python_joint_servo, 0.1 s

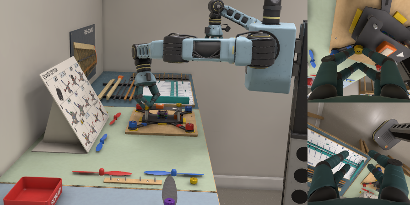R joints 117 98 -90 121 -80 114 70, 325 -423 254, 0 0 -100, -70 71 0, 42, tips 19 -29 131, 19 29 131, -19 29 131, -19 -29 131. L joints 89 3 -100 56 -84 102 -86, 498 60 88, -25 27 -93, -75 -66 0, 14, tips 19 14 129, 19 -16 130, -19 -5 126, -19 5 126. Torso joints 723. Base. Camera 9 1534 509, 29 -92 -26, -95 -31 2
right.servo_j([2.034, 1.712, -1.573, 2.104, -1.388, 1.991, 1.223])
right.gripper.move(0.042)
right.move_thumb(0.019, -0.029, 0.131)
right.move_index(0.019, 0.029, 0.131)
right.move_middle(-0.019, 0.029, 0.131)
right.move_ring(-0.019, -0.029, 0.131)
left.servo_j([1.547, 0.053, -1.742, 0.974, -1.464, 1.788, -1.500])
left.gripper.move(0.014)
left.move_thumb(0.019, 0.014, 0.129)
left.move_index(0.019, -0.016, 0.130)
left.move_middle(-0.019, -0.005, 0.126)
left.move_ring(-0.019, 0.005, 0.126)
torso.move(0.723)
base.move(0.000, 0.000, 0.000)

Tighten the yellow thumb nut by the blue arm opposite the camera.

right.move_thumb(0.019, -0.030, 0.131)
left.servo_j([1.555, 0.057, -1.751, 1.006, -1.486, 1.781, -1.573])
left.gripper.move(0.000)
left.move_thumb(0.018, -0.016, 0.112)
left.move_index(0.021, 0.030, 0.091)
left.move_middle(-0.019, 0.028, 0.097)
left.move_ring(-0.019, -0.028, 0.098)
